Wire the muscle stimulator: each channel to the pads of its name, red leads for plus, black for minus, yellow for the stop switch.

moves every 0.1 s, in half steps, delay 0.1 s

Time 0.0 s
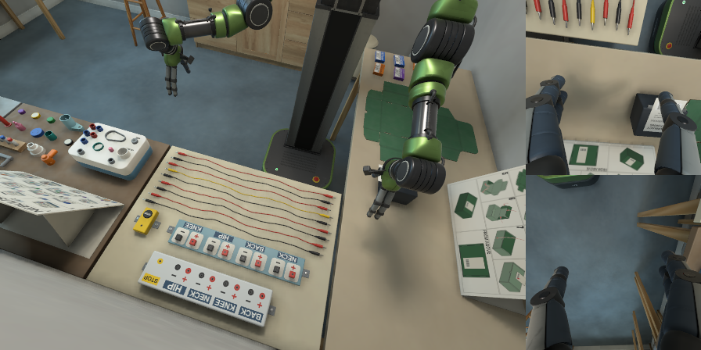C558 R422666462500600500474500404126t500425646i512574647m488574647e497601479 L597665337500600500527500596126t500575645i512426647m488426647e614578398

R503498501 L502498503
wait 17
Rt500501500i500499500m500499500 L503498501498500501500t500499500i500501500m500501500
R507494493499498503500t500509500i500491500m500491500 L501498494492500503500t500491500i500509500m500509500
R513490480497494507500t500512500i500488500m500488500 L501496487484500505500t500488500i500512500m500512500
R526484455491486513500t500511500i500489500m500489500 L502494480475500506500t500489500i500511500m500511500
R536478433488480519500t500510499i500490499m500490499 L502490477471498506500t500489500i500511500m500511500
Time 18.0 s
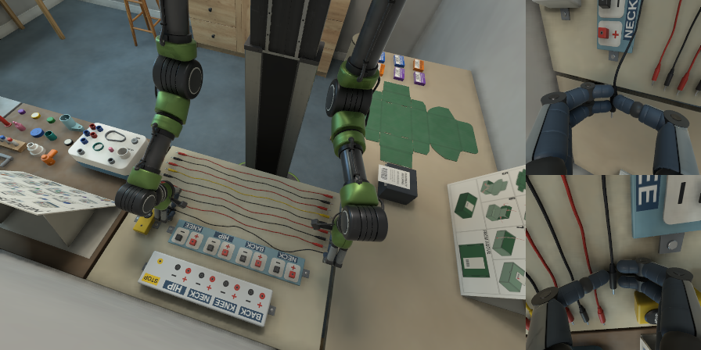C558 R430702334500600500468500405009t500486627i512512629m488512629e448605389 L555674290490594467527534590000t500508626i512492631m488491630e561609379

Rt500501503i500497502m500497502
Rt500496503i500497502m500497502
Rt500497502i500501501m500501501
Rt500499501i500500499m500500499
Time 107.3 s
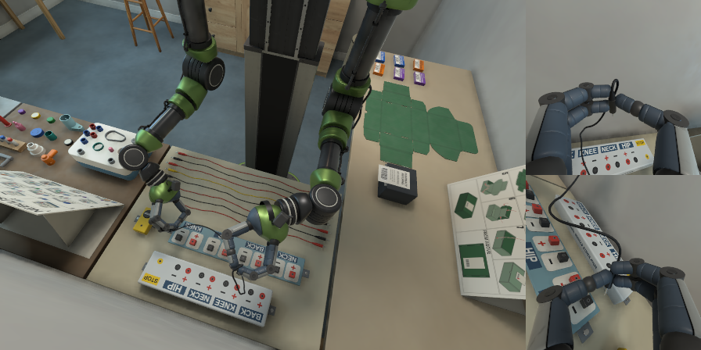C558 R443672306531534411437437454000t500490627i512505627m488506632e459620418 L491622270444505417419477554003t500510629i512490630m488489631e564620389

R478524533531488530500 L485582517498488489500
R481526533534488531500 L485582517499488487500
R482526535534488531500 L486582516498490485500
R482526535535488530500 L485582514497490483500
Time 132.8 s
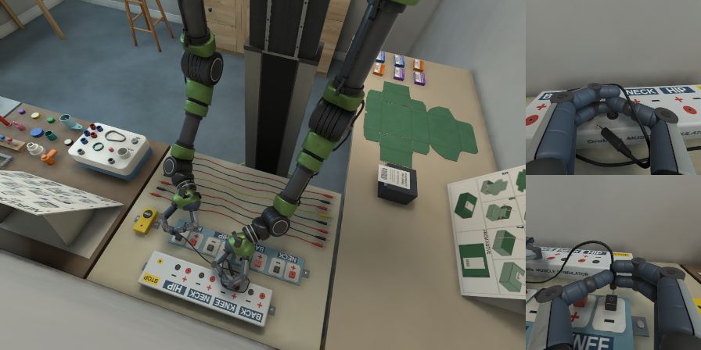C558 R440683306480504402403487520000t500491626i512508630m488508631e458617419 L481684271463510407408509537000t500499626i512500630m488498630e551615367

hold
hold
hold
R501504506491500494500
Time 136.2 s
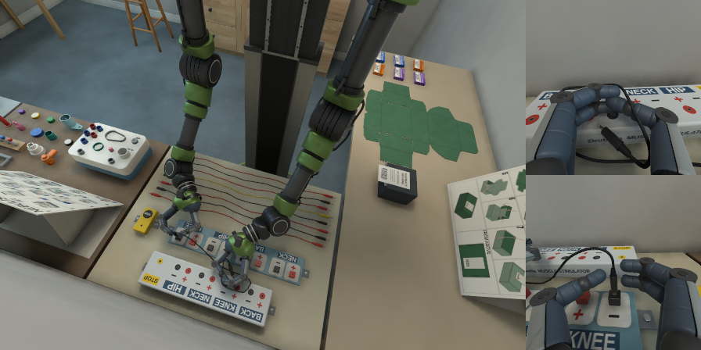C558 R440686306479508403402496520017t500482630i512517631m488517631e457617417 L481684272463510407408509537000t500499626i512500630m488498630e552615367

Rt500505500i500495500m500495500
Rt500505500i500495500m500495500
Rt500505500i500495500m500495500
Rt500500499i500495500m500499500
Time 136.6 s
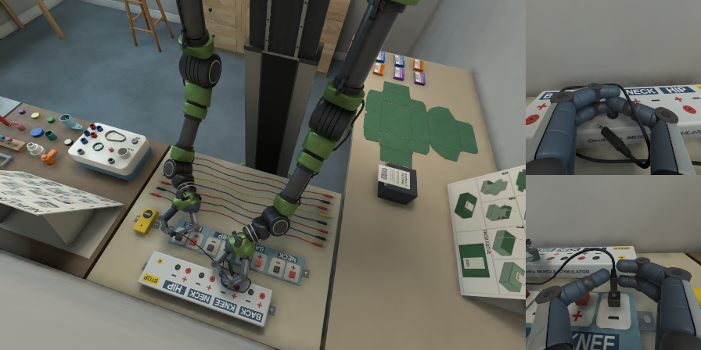C558 R440686306479508403402496520008t500487630i512512631m488512631e457617417 L481684272463510407408509537000t500499626i512500630m488498630e552615367

Ri500495500m500500499
Ri500494499
Ri500494499
Ri500499499
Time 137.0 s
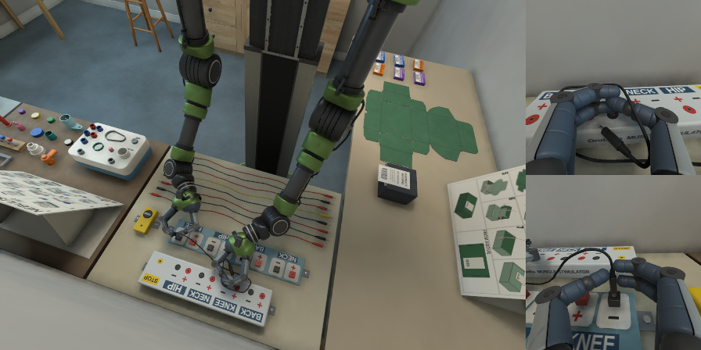C558 R440686306479508403402496520006t500487630i512508631m488511631e457617417 L481684272463510407408509537000t500499626i512500630m488498630e552615367

Rt500510494i500494496m500493497
Rt500517488i500488492m500487493
Rt500522482i500483488m500483489
R500500504t500520484m500484490
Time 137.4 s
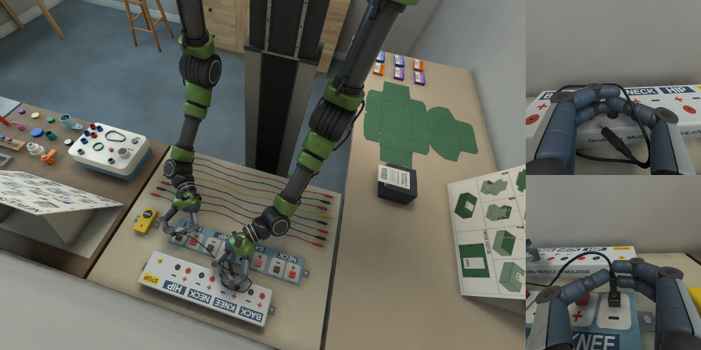C558 R440686306479508402402496520002t500489628i512506630m488509630e457617417 L481684272463510407408509537000t500499626i512500630m488498630e552615367

R501502506i500485490
Rt500518487
hold
R500502504
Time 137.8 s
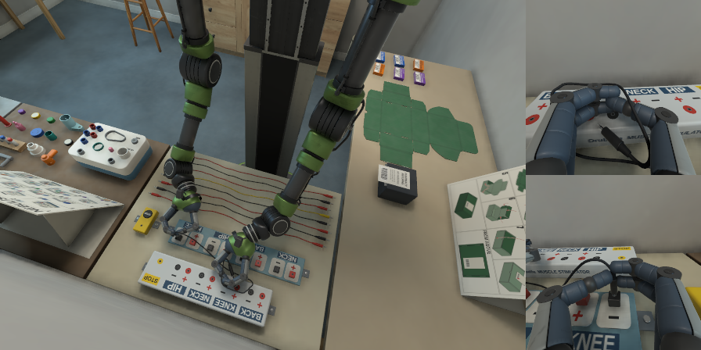C558 R440686306479508402402496520000t500491626i512504629m488509630e457617417 L481684272463510407408509537000t500499626i512500630m488498630e552615367

hold
hold
R502506503
R502510503
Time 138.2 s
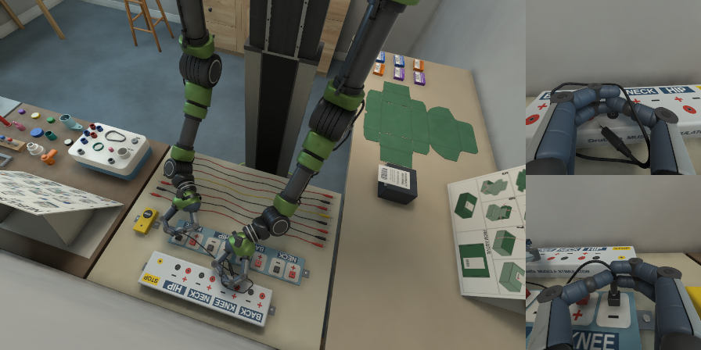C558 R440686306479508402402496520000t500491626i512504629m488509630e457617417 L481684272463510407408509537000t500499626i512500630m488498630e552615367

R500514504
R501516506
L500500500
R501514506
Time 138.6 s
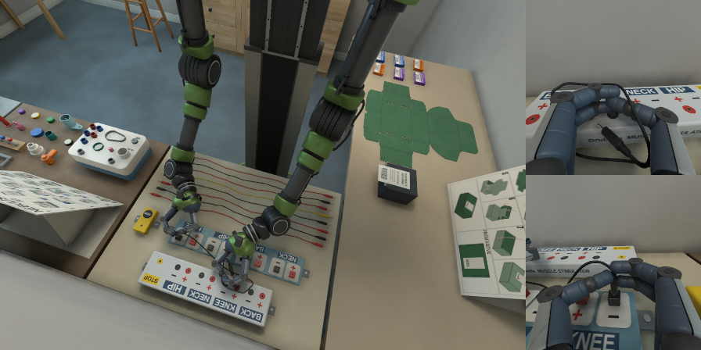C558 R440687306480508402402496520000t500491626i512504629m488510630e457617416 L481684272463510407408509537000t500499626i512500630m488498630e551615367

hold
hold
hold
R501520509
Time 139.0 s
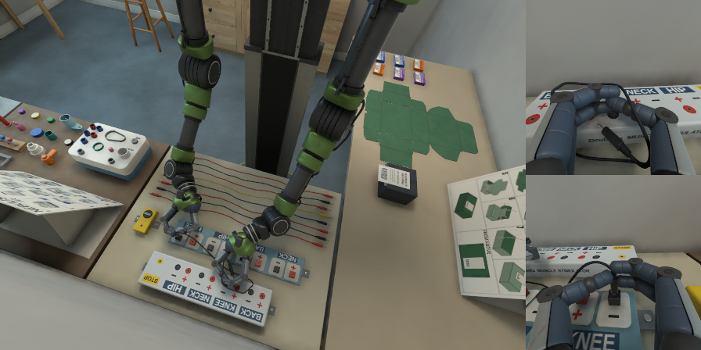C558 R440687306480508402402496520000t500491626i512504629m488510630e457617415 L481684272463510407408509537000t500499626i512500630m488498630e551615367

R502524511
R502526511
hold
hold
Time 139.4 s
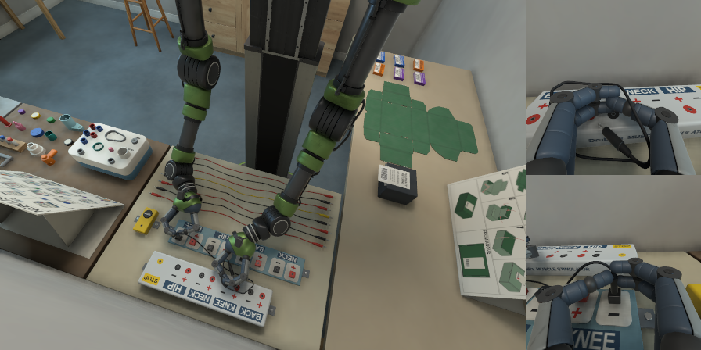C558 R440688306480507402402496520000t500491626i512504629m488510630e456617414 L481684272463510407408509537000t500499626i512500630m488498630e551615367

hold
R501510509
R501502509t500517488
R500500507t500511492i500491494m500489492
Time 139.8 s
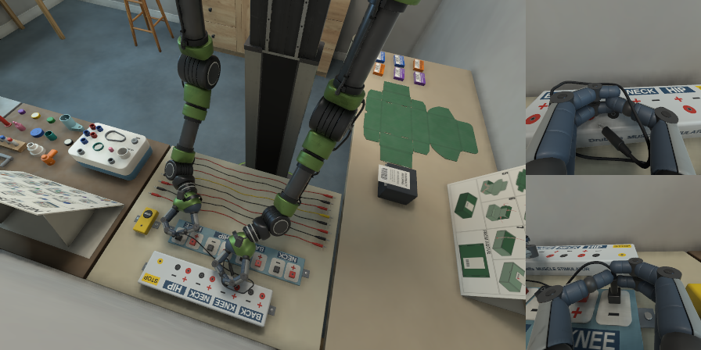C558 R440688306480508402402496520000t500491626i512504629m488510630e456617414 L481684272463510407408509537000t500499626i512500630m488498630e551615367

Rt500500499i500503499m500499497
Rt500492503i500511501m500506500
Rt500491503i500512501m500507500
Rt500491504i500511502m500507501
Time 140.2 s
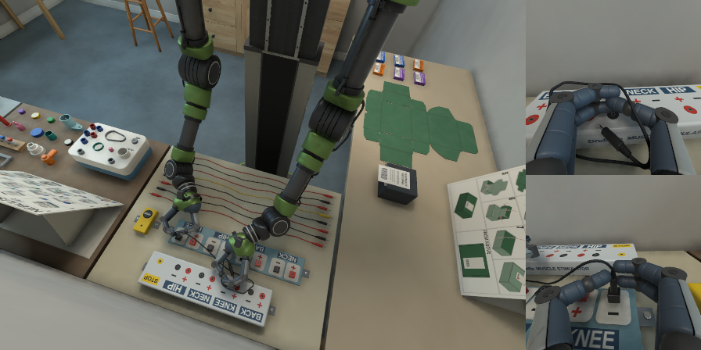C558 R440688306479509403402496520007t500487627i512510629m488512630e457617416 L481684271463510407408509537000t500499626i512500630m488498630e552615367

R501498502t500495502i500505501m500503501
Rt500499500
Ri500499500
hold
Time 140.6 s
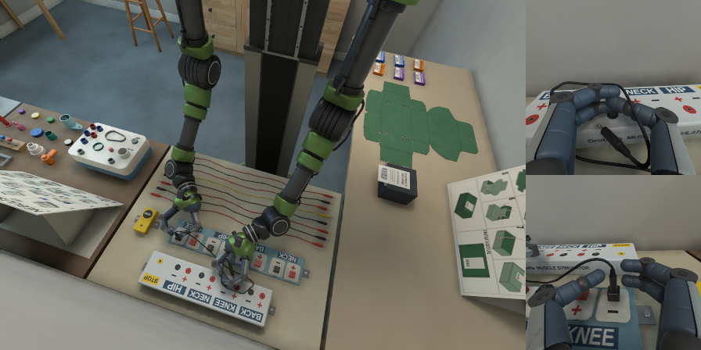C558 R440688307479508403402496520019t500481630i512517631m488517631e457617416 L481684271463510408408509537000t500499626i512500630m488498630e551615367

R502496503t500501500 L501496502
R502488511498500501500 L502488503
R504474518496500500500 L504476502
R503450531493500500500 L505456504
R501432539493498497500 L508436505
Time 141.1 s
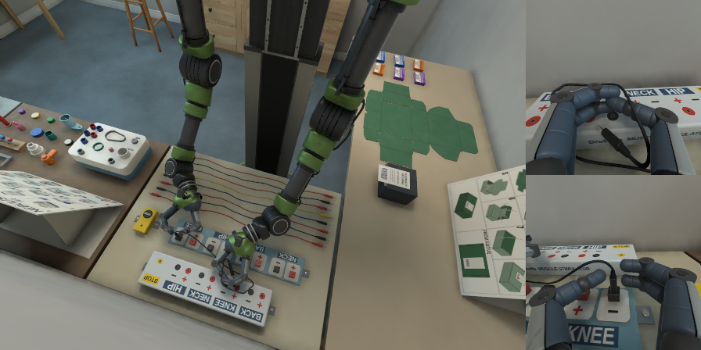C558 R440687307479508402402496520017t500482629i512516631m488517631e458617418 L481683272463510407408509537000t500499626i512500630m488498630e553616369

R485428536500496493500 L514424508503498501500
R465436524509496487500 L521420511510496501500
R445450511518494484500 L529422512519492500500
R434462501529494482500 L535426514526490500500
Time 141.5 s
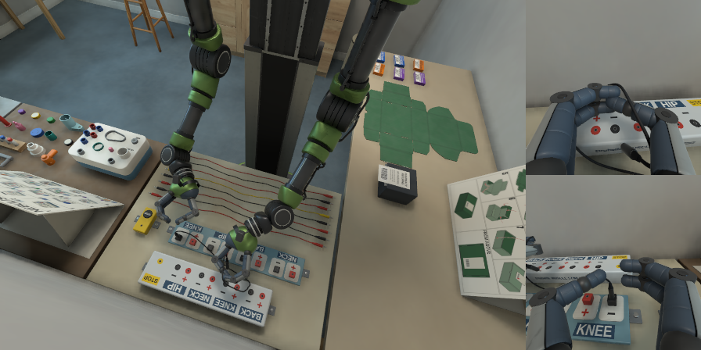C558 R440676313481507402402499519017t500482629i512516631m488517631e464615428 L482673272464512408408509537000t500499626i512500630m488498630e559617379

R429468495535492485500 L543430516533488500500
R429470492539494487500 L548434517536488501500
R433472495541494491500 L557448519537488498500
R440474498543496494500 L565462521533490496500
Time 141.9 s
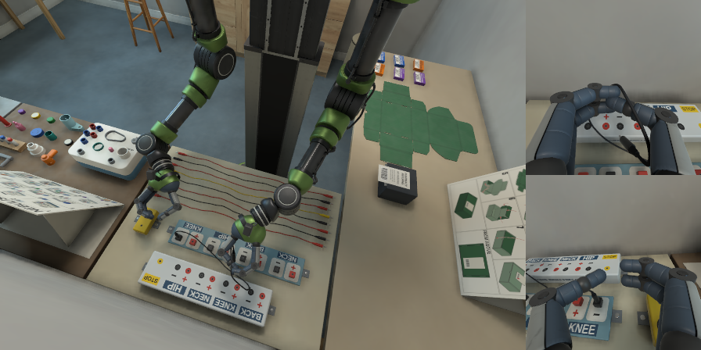C558 R427669313487528405401506515017t500482629i512516631m488517631e467615426 L490659275469529409406502533000t500499626i512500630m488498630e566617390

R453478511543500497500 L573480523531494493500
R467482526542502500500 L577490525531496493500t500493496i500507496m500509495
R490488551541506498500 L580496526530498491500t500491494i500509494m500510493
R510494572543508497500 L582496526528500492500t500489492i500511493m500512492
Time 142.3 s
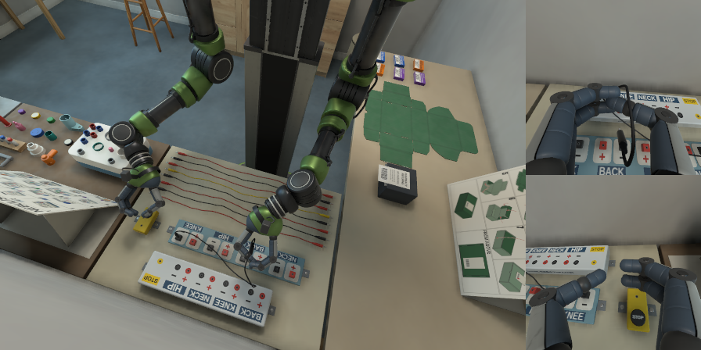C558 R418666314490551415401506515017t500482629i512516631m488517631e465616423 L501655278474547416404500529000t500499626i512500630m488498630e569615398

R522498588542510495500 L581496525528500492500t500487490i500512492m500513491
R527498592542512495500 L581496525528500492500t500486488i500514490m500515489
R527498592540512496500 L579498524528500492500t500484486i500515489m500516488
R523498578536512497500 L575498522525500491500m500516488
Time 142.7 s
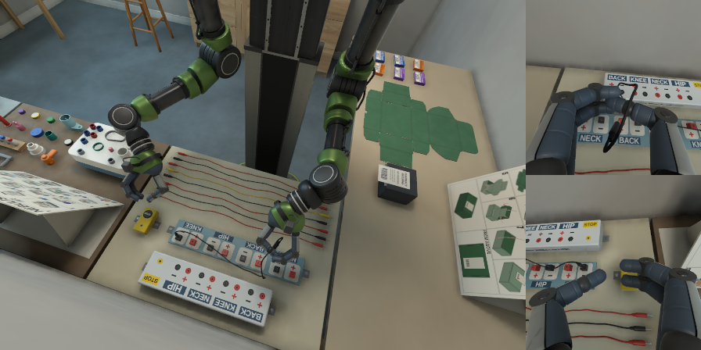C558 R420666328487571430402504522017t500482629i512516631m488517631e472614429 L515655283477562425404499529000t500499626i512500629m488499630e567615403

R515500550525508498500 L553500514517498494500
R507500522
L508500502t500485487
hold
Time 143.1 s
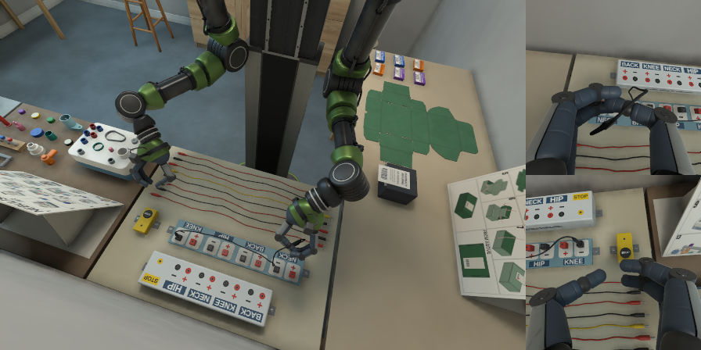C558 R423666338485581443404501527017t500482629i512516631m488517631e477612433 L525655285479571432404500529000t500498625i512501629m488499630e564614404

Lt500486488i500513491m500515490
hold
Lt500485487i500514490m500515489
hold
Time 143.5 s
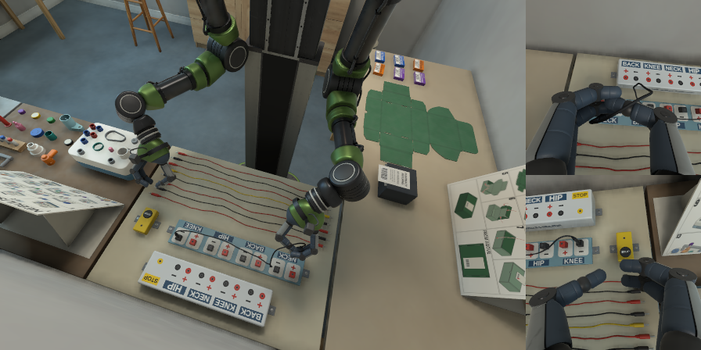C558 R423666338485582444404501527017t500482629i512516631m488517631e477612433 L526655285480571433404500528000t500498626i512501629m488499630e564614404

hold
hold
hold
hold
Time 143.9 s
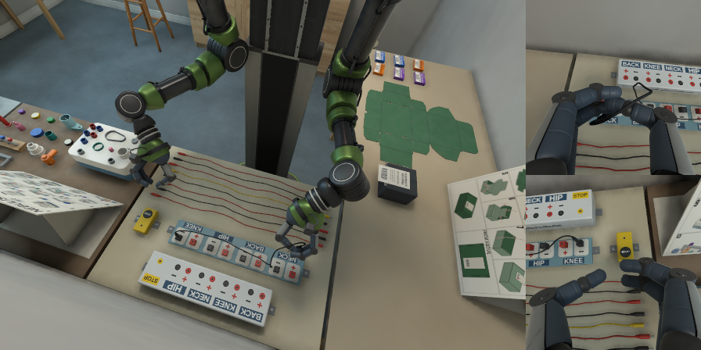C558 R423666338485582444404501527017t500482629i512516631m488517631e477612433 L526655285480571433404500528000t500498625i512501629m488499630e564614404

hold
hold
hold
Lm500516489
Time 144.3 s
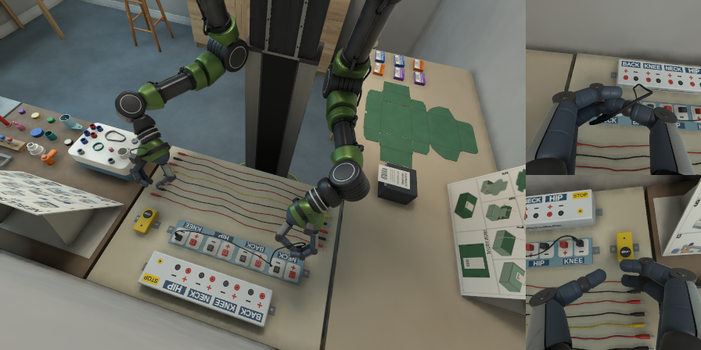C558 R423666338485582444404501527017t500482629i512516631m488517631e477612433 L526655285480571433404500528000t500498625i512502628m488499630e564614404

hold
hold
hold
hold
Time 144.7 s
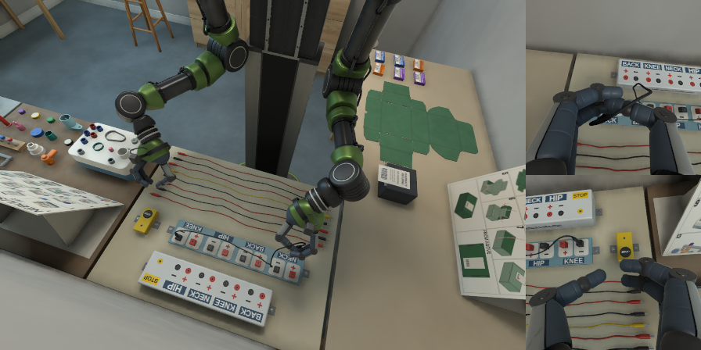C558 R423666338485582444404501527017t500482629i512516631m488517631e477612433 L526655285480571433404500528000t500498625i512503628m488500629e564614404

hold
hold
hold
hold
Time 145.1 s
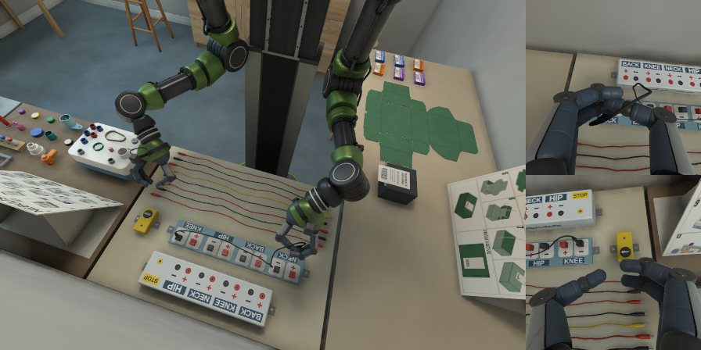C558 R423666338485582444404501527017t500482629i512516631m488517631e477612433 L526655285480571433404500528000t500497625i512503628m488500629e564614404

hold
hold
hold
hold
hold
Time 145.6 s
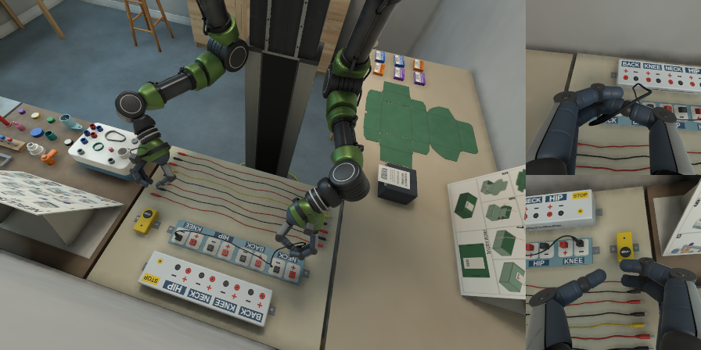C558 R423666338485582444404501527017t500482629i512516631m488517631e477612433 L526655285480571433404500528000t500497625i512503628m488500629e564614404

hold
Li500512491
hold
hold
hold
hold
hold
Lt500486488
hold
hold
Lt500486488i500512491
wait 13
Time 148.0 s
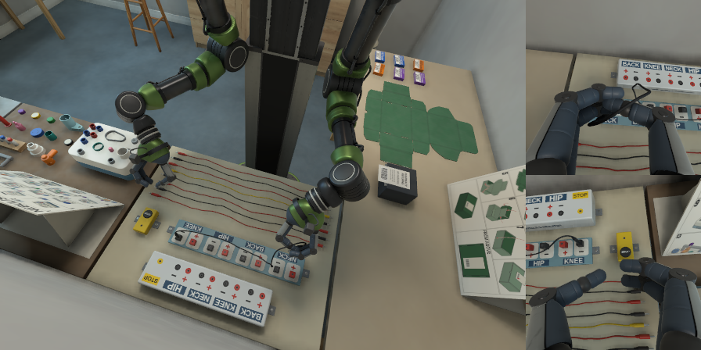C558 R423666338485582444404501527017t500482629i512516631m488517631e477612433 L526655285480571433404500528000t500495624i512504627m488502628e564614404

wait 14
L507506500502500499500
L515514498504502500500
L528528496508502497500
L541540493511500498500
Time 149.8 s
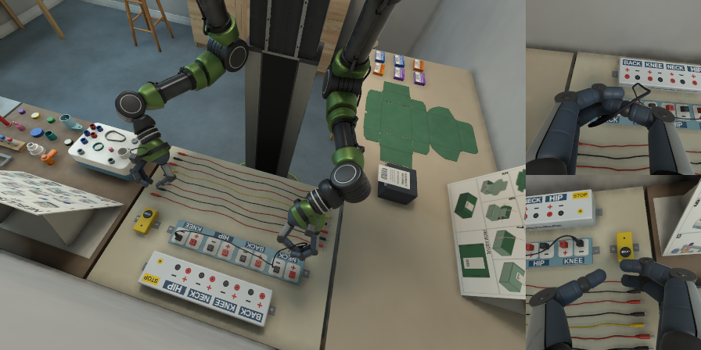C558 R423666338485582444404501527017t500482629i512516631m488517631e477612433 L527656285480572434404500529000t500495624i512504627m488503628e564615403

L550548493512500497500
L553552490514500496500
L553552490514500496500
L552554493514500496500
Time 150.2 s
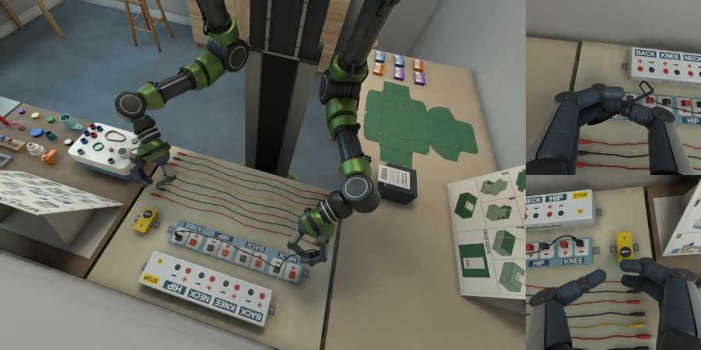C558 R423666338485582444404501527017t500482629i512516631m488517631e477612433 L534664284481576438404499529000t500495624i512504627m488503628e562615399

L552556493516500495500
L549558495519500493500t500490492i500509494m500511493
L547560496522500491500t500490493m500510493
L542562500525500491500t500493495i500506496m500508495
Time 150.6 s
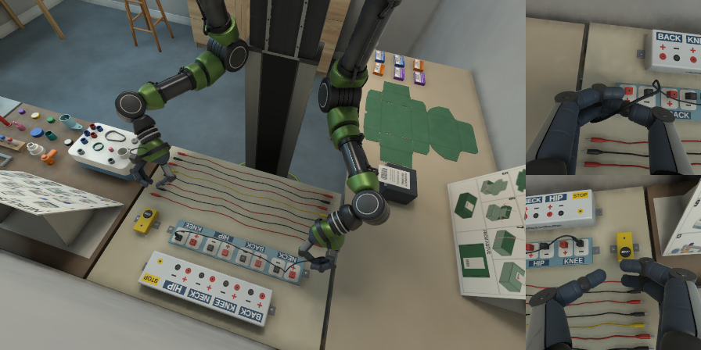C558 R423666338485582444404501527017t500482629i512516631m488517631e477612433 L544675282483583447404499529000t500495624i512504627m488503628e561616392

L540562501525500491500t500496498i500504498m500505497
L536564501526500493500
L529564505526500493500t500496498i500504498
L520562506524500492500
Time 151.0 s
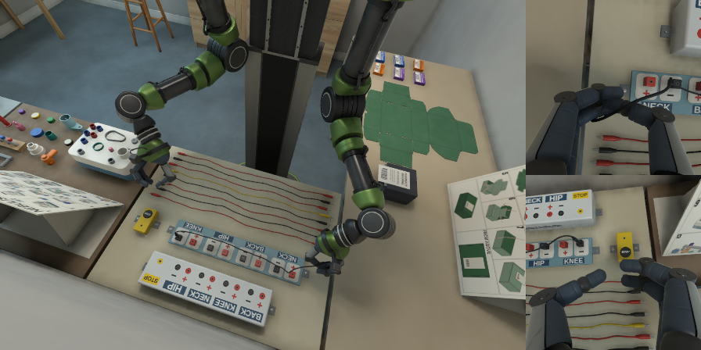C558 R423666338485582444404501527017t500482629i512516631m488517631e477612433 L550685282487590459404500530000t500496625i512504628m488502629e561617384

L511550507517500494500
L504536507511500495500
L501520506
Lt500495496i500505496
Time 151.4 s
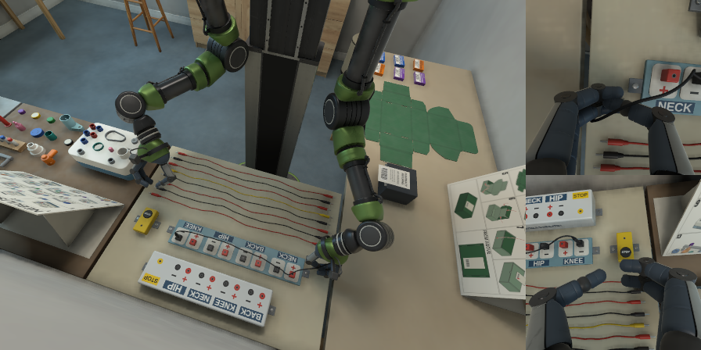C558 R424666338485582444404501527017t500482629i512516631m488517631e477612433 L553695283490595470404500529000t500496625i512503629m488502629e563617377

hold
Lm500506495
Lt500494496i500506496m500507495
Lt500494495
L498498497t500492494i500508495m500509494
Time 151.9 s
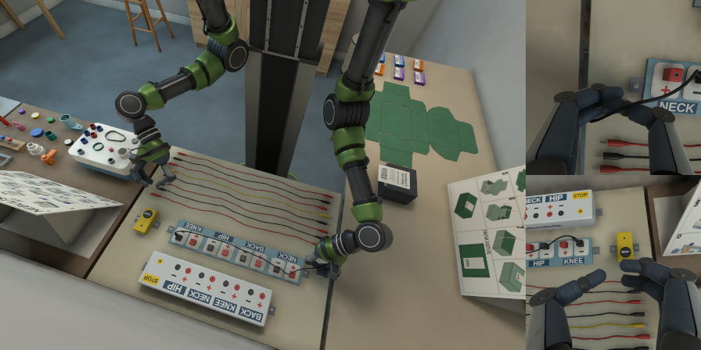C558 R423666338485582444404501527017t500482629i512516631m488517631e477612433 L553696283491595470404500529000t500496625i512503628m488502629e563617376

L496500490502500499500t500490492i500509494m500510493
L493500478t500488490i500511492m500512491
L491502470504500500500
L489502460504500500500t500491493i500508494m500509493
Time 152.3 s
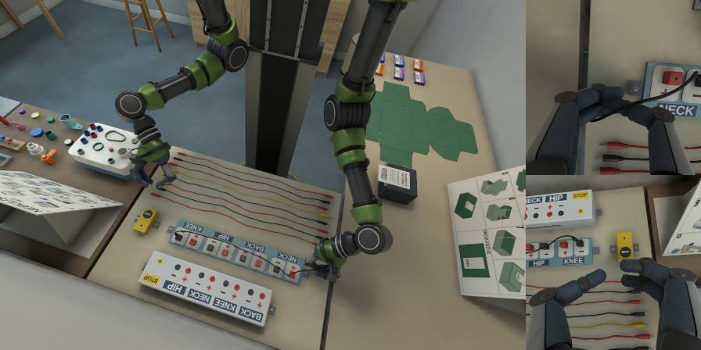C558 R423666338485582444404501527017t500482629i512516631m488517631e477612433 L553696282491595471404500529000t500495625i512504628m488502629e563617374

L487502456504500500500t500495496i500505497m500506496
L487502454504500500500t500497498i500504498m500505497
L487502456504500500500
L488502458505500497500
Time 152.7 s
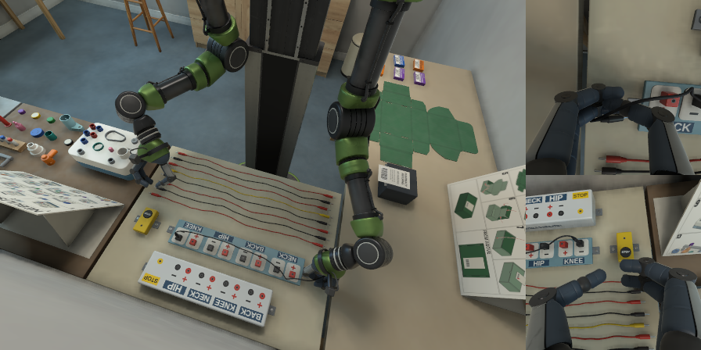C558 R423666338485582444404501527017t500482629i512516631m488517631e477612433 L550697274491596474404500529000t500496625i512504628m488502629e563615365

L487502461
L490500469503500498500
L493500478
hold
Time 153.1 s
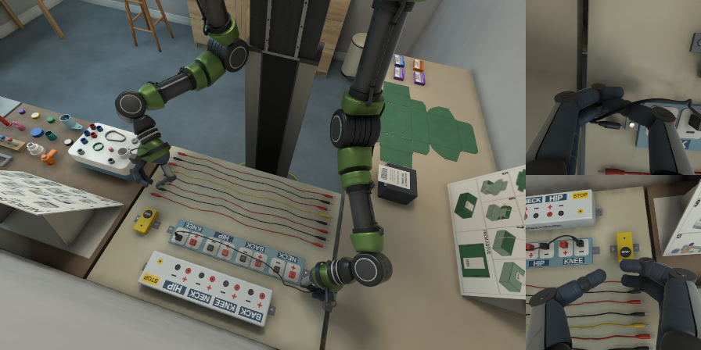C558 R424666338485582444404501527017t500482629i512516631m488517631e477612433 L548697267493597476404500529000t500496625i512504628m488502629e563613356

hold
hold
hold
hold
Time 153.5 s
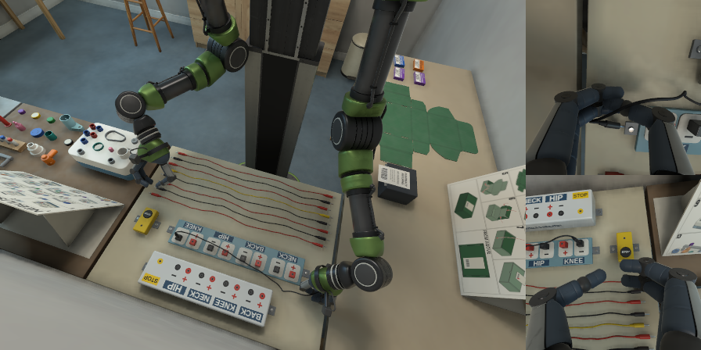C558 R424666338485582444404501527017t500482629i512516631m488517631e477612433 L548697266493597477404500529000t500496625i512504628m488502629e563613355

hold
hold
hold
hold
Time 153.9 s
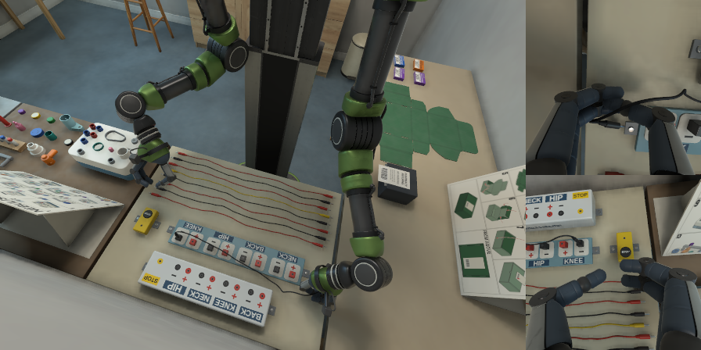C558 R424666338485582444404501527017t500482629i512516631m488517631e477612433 L548697266493597477404500529000t500496625i512504628m488502629e563613355

hold
hold
L498494501i500503498m500504497
L498492501t500499500i500501499m500502499
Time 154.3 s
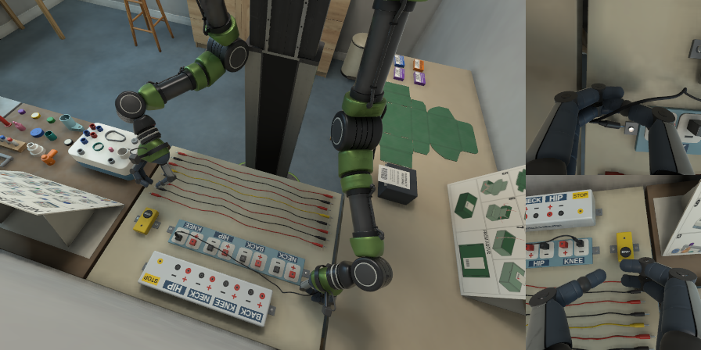C558 R424666338485582444404501527017t500482629i512516631m488517631e477612433 L548697266493597477404500529000t500496625i512504628m488502629e563613355

L498486501508500497500t500511503i500490501m500491501
L501482502514500496500t500509504i500493502m500494502
L500476500520500494500t500517504i500485502m500486502
L500474500520500494500t500520505i500478504m500481503
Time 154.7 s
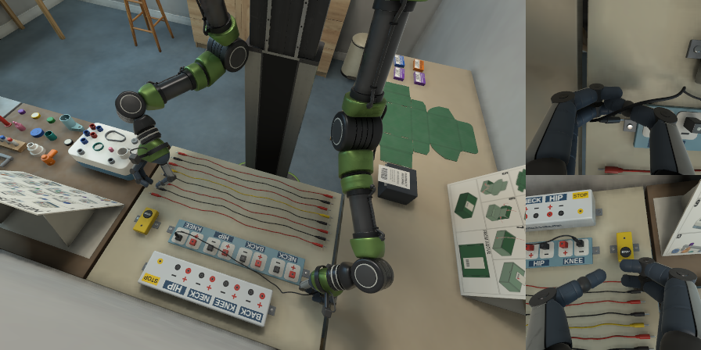C558 R424666338485582444404501527017t500482629i512516631m488517631e477612433 L548696266494598479404500529000t500498625i512502628m488501628e563612353

L501478502516500495500t500530505i500474503m500470503
L501484502t500533512i500471510m500467510
L499490503t500527512i500477510m500477510
L499490503
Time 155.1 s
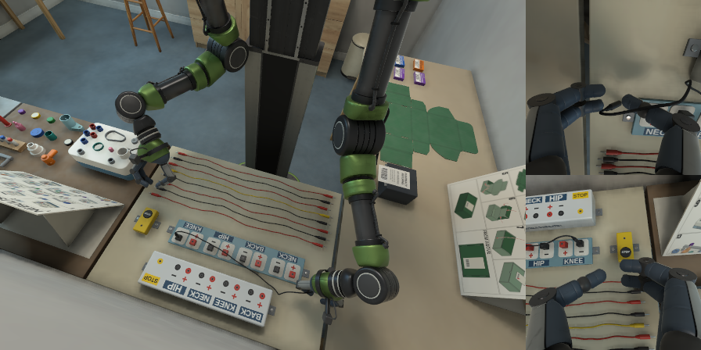C558 R423666338485582444404501527017t500482629i512516631m488517631e477612433 L548692266497599490404500529030t500524630i512478632m488476632e563611349

L499484503t500510506i500489506m500492506
L499480503i500494503m500495503
L501482502
hold
